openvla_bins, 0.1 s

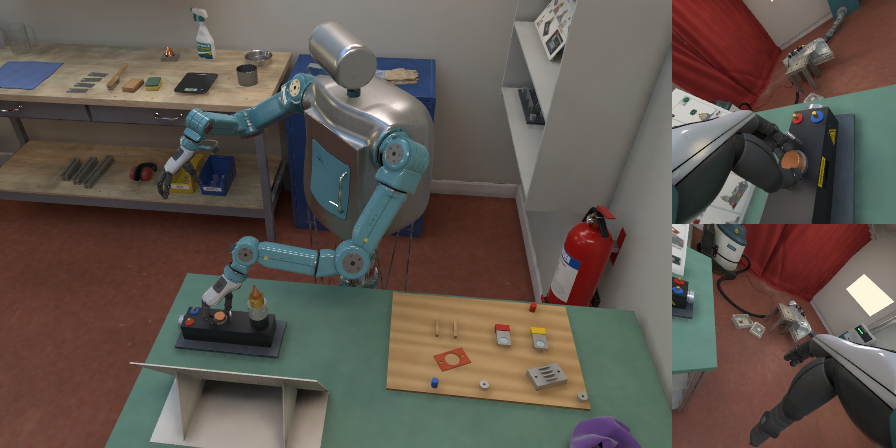R -489 -113 1772, 1 77 64, -83 37 -43, 96, tips 15 -12 123, 21 106 124, 4 106 125. L -327 255 1569, 0 77 64, 78 -40 48, 24, tips 16 -27 124, 24 -67 125, 6 -66 125. Base. Camera 1283, -1 -77 -64

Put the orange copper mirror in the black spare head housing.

128 128 128 128 128 128 255 128 128 128 128 128 128 128 128 128 128 128 128 128 129 129 28 128 134 130 130 125 129 128 126 129 128 128 128
